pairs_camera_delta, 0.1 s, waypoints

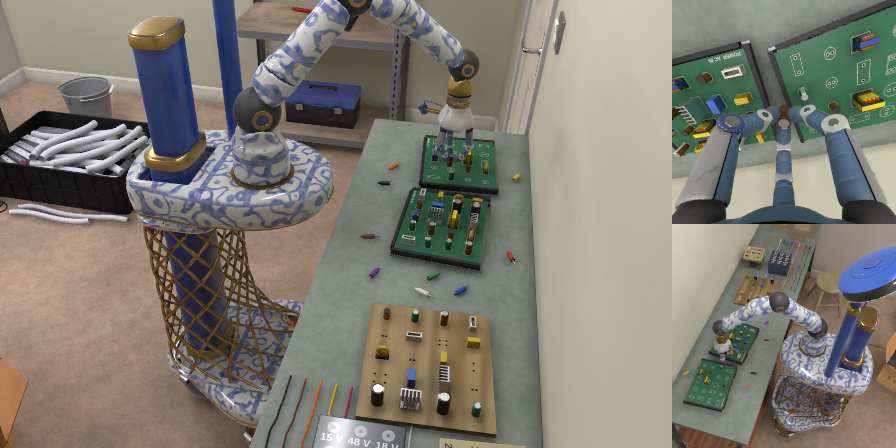R 304 -181 1594, -1 80 60, 85 -31 42, 12, tips 0 -14 146, 12 7 146, -13 7 146. Base. Camera 940, 0 -79 -61

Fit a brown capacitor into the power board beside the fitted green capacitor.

position x=+8 y=-17 z=+26 rotation rx=+0.5 ry=-3.3 rz=-2.5 grip=-12 thumb thumb_x=+0 thumb_y=+8 thumb_z=-4 index index_x=-10 index_y=-6 index_z=-5 middle middle_x=+10 middle_y=-5 middle_z=-6 | base forward=+0 left=+1 turn_left=+0.0
